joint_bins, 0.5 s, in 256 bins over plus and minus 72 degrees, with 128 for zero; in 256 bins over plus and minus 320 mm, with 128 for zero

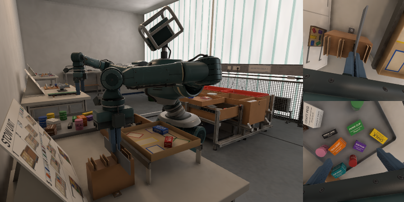R joints 116 73 -100 107 -78 102 -115, 400 -371 981, -1 0 -100, -51 -86 0, 110. L joints 107 51 -109 79 -78 86 -69, 531 340 912, 0 0 -100, -100 10 0, 2. Torso joints 303. Base. Camera 769 824 1169, -60 -77 -21, -79 62 -1

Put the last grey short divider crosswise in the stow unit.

128 128 128 128 128 128 128 255 145 128 129 144 137 139 172 0 128 128 128 128
